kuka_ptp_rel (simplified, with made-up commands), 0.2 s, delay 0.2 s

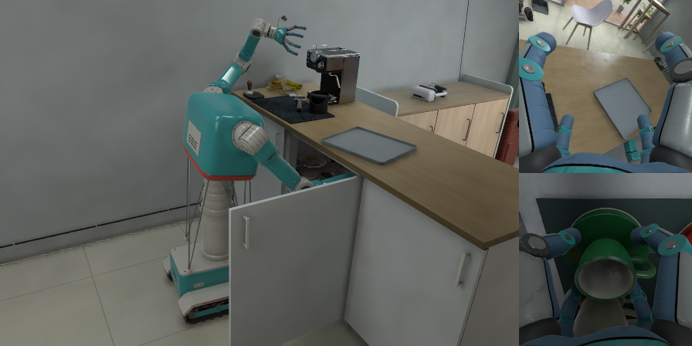R joints 45 14 12 63 8 -99 -54, 562 -355 520, 0 0 -100, 64 77 0, 68, tips 0 -41 123, 41 0 123, 0 41 123, -41 0 123. L joints 108 66 -27 107 -104 81 28, 488 164 1247, 84 -48 -24, 10 -31 95, 120, tips 0 67 123, 66 0 123, 0 -66 123, -67 0 123. Torso joints 231. Base. Camera -606 -1844 1618, 37 82 -43, 92 -40 3

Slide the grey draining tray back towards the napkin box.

R: PTP_REL {A1 -3.95, A2 -0.94, A3 -0.36, A4 6.91, A5 -0.43, A6 2.61, A7 0.43}
R: GRIP(68.4)
L: GRIP(119.9)
